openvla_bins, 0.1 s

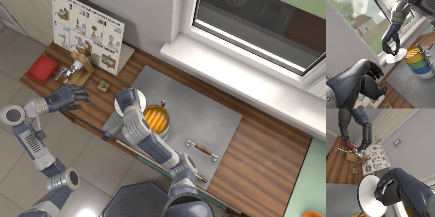R -134 -23 931, 4 3 100, -45 -89 4, 16, tips 14 31 124, 21 57 124, 4 66 126, -12 57 122, -27 60 110. L -310 -22 927, 38 7 92, -75 60 26, 29, tips 15 -25 124, 21 -69 126, 4 -69 125, -12 -70 121, -27 -71 109. Base. Camera 1175, 1 -33 -94

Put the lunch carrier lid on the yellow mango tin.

135 129 122 127 124 115 4 128 128 128 128 128 128 128 128 128 128 128 128 128 128 128 128 128 128 128 128 128 78 128 128 128 128 128 128 128 128 128 128 128 128 128 128 128 128 128 128
